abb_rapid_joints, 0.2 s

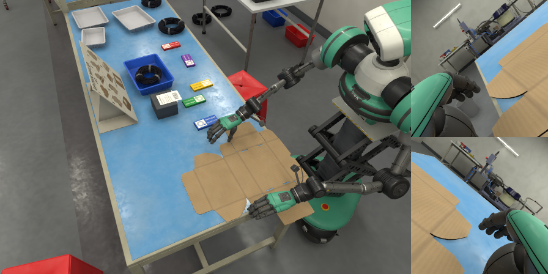R joints 31 31 -29 98 7 -41 33, 648 -175 789, 46 6 -89, 88 12 46, 96, tips 16 -10 124, 21 101 125, 4 101 125, -12 102 122, -28 101 104. L joints 24 21 -15 97 13 -39 13, 647 196 779, 47 -7 -88, -87 13 -47, 94, tips 15 8 124, 21 -101 125, 4 -101 125, -12 -102 122, -28 -101 104. Torso joints 198. Base. Camera 1055 564 1794, -26 -59 -76, -92 39 1
T_ROB_R: MoveAbsJ [30.7,30.9,-28.8,97.6,7.3,-41.4,32.7], vmax, fine, tool0;
T_ROB_R: g_MoveTo 95.5;
T_ROB_R: Set_thumb [15.8,-9.6,123.7];
T_ROB_R: Set_index [21.0,100.6,125.2];
T_ROB_R: Set_middle [4.0,101.4,125.3];
T_ROB_R: Set_ring [-12.4,101.7,121.7];
T_ROB_R: Set_little [-28.2,100.9,104.1];
T_ROB_L: MoveAbsJ [23.6,21.0,-14.6,96.6,12.6,-39.3,12.5], vmax, fine, tool0;
T_ROB_L: g_MoveTo 94.1;
T_ROB_L: Set_thumb [14.6,8.1,124.2];
T_ROB_L: Set_index [21.0,-100.7,125.2];
T_ROB_L: Set_middle [4.0,-101.3,125.3];
T_ROB_L: Set_ring [-12.5,-101.9,121.6];
T_ROB_L: Set_little [-28.2,-100.9,104.1];
Set_torso [198.0];
Set_base [0.0,0.0,0.0];

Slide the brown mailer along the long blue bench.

T_ROB_R: MoveAbsJ [24.8,33.4,-27.6,105.3,6.4,-45.4,34.2], vmax, fine, tool0;
T_ROB_R: g_MoveTo 95.9;
T_ROB_R: Set_thumb [17.1,-18.6,120.2];
T_ROB_R: Set_index [21.1,101.2,125.2];
T_ROB_R: Set_middle [4.0,101.3,125.3];
T_ROB_R: Set_ring [-12.5,101.6,121.7];
T_ROB_R: Set_little [-28.2,101.4,104.2];
T_ROB_L: MoveAbsJ [17.8,22.6,-13.3,104.5,12.1,-43.7,13.9], vmax, fine, tool0;
T_ROB_L: g_MoveTo 93.9;
T_ROB_L: Set_thumb [15.9,8.2,124.3];
T_ROB_L: Set_index [21.1,-101.2,125.2];
T_ROB_L: Set_middle [4.0,-101.2,125.3];
T_ROB_L: Set_ring [-12.5,-101.7,121.6];
T_ROB_L: Set_little [-28.1,-101.4,104.2];
Set_base [0.0,-0.1,0.0];
